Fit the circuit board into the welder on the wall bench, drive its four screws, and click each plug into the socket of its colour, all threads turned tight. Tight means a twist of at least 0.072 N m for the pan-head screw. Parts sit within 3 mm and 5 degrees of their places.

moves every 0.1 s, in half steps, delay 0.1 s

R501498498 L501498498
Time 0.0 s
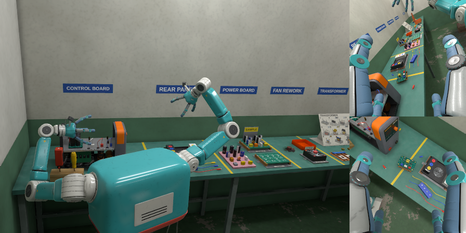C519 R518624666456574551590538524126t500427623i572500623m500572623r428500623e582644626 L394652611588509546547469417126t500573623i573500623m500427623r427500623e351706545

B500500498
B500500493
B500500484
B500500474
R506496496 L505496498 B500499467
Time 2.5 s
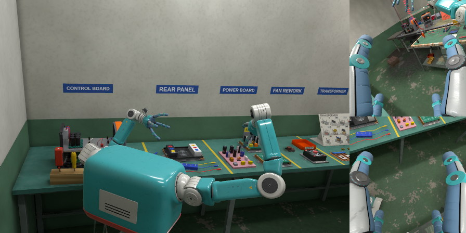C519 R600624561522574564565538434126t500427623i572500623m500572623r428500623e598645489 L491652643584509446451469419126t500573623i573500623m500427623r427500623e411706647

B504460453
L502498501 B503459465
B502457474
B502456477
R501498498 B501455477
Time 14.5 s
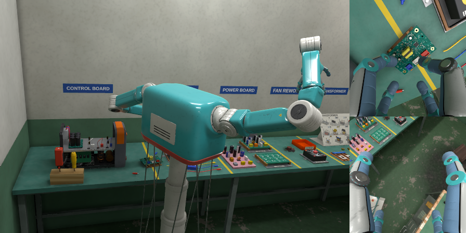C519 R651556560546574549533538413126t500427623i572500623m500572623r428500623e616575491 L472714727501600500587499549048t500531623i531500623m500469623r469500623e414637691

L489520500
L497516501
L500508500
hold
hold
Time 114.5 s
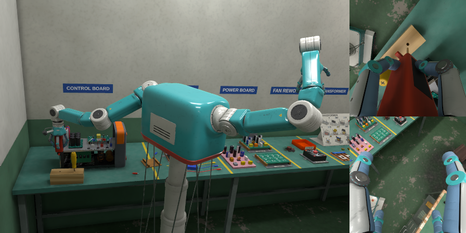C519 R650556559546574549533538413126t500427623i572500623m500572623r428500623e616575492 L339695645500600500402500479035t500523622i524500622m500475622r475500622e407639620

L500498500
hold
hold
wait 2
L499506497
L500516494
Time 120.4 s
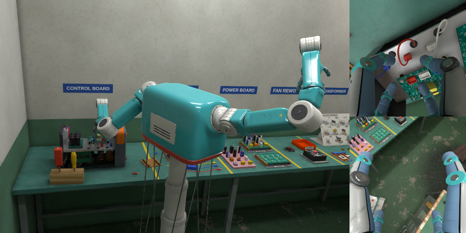C519 R651556559546574549533538413126t500427623i572500623m500572623r428500623e616575492 L391695698500600501417500444054t500534623i534500623m500466623r466500623e415654629

L505524504
L501516498
hold
L500500500
hold
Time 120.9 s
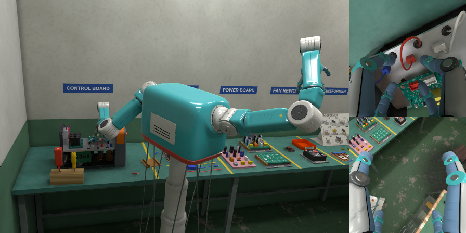C519 R651556559546574549533538413126t500427623i572500623m500572623r428500623e616575492 L392701699500600500418500443054t500534623i534500623m500466623r466500623e416656631

L500498500
Lt500495500i496500500m500504500r504500500
L496502499t500494500m500505500r505500500
L494506498t500494500i496500500m500505500
L492510497t500494500i496500500m500505500r505500500
L492514497t500494500i496500500m500505500r505500500
L496520499t500494500i496500500m500505500r505500500
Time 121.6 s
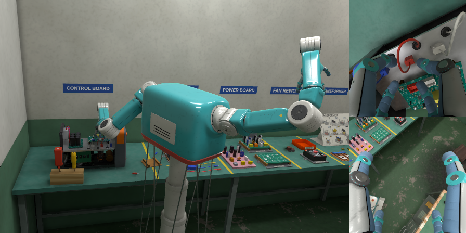C519 R651556559546574549533538413126t500427623i572500623m500572623r428500623e616575492 L391702699500600500418500443042t500527623i530500623m500471623r471500623e416656631

L498522499t500494500i496500500m500505500r505500500
L500522500t500494500i496500500m500505500r505500500
L500522500t500494500i496500500m500505500r505500500
L500520500t500494500i496500500m500506500r505500500
L500516500500502500500t500494500i496500500m500506500r505500500
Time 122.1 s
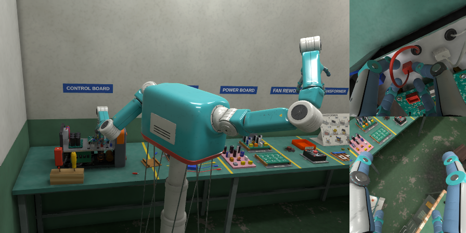C519 R651556559546574549533538413126t500427623i572500623m500572623r428500623e616575492 L390709698500600500418500443025t500517623i524500623m500478623r478500623e417658631

L500512500500512500500t500494500i496500500m500506500r505500500
L502510501501524498500t500500499i496500500m500506499r505500500
L501504503501530498500t500501499i496500500m500500499r505500500
L502502501498530499500i496500500r505500500
L500500500498530499500i495500500m500499500r505500500
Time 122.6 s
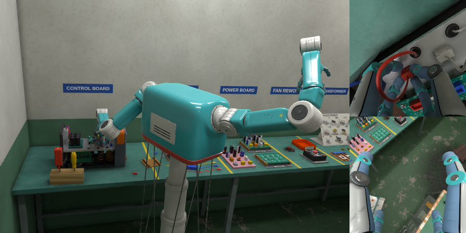C519 R651556559546574549533538413126t500427623i572500623m500572623r428500623e616575492 L390712699500600500410500456016t500514623i518500623m500484623r485500623e417657631

L500500500501528498500i495500500r506500500
L500498500500518500500i495500500r500500499
L498498499500506500500i495500500
Li495500500
L500498500t500491495i486500492m500514493r516500492
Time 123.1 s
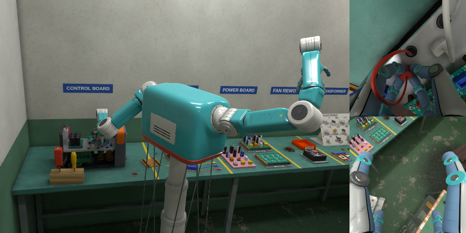C519 R651556559546574549533538413126t500427623i572500623m500572623r428500623e616575492 L390712699501600500403500474017t500514623i513500624m500483623r488500623e415655631

Lt500483490i477500483m500525485r527500483
Lr526500484
L500496500t500483490i476500482m500525484r528500481
L499484504
L499472510m500525483
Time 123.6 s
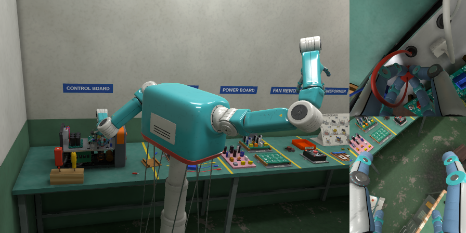C519 R651556559546574549533538413126t500427623i572500623m500572623r428500623e616575492 L391712699501600500403501474012t500511622i510500622m500486622r490500623e415655631

L500462530498498499500t500483489
L502458549499498497500e485496550
L501468558499498497500
L500484553499498497500
L500494536
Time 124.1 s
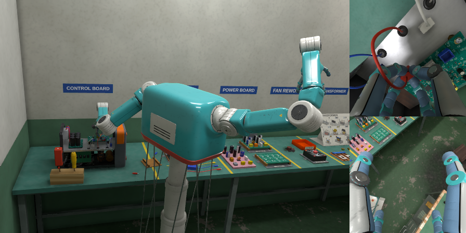C519 R651556559546574549533538413126t500427623i572500623m500572623r428500623e616575492 L390703708502600499404502473012t500511622i510500622m500486622r490500623e411653639

L499498521
L499498510
hold
L500498500
hold
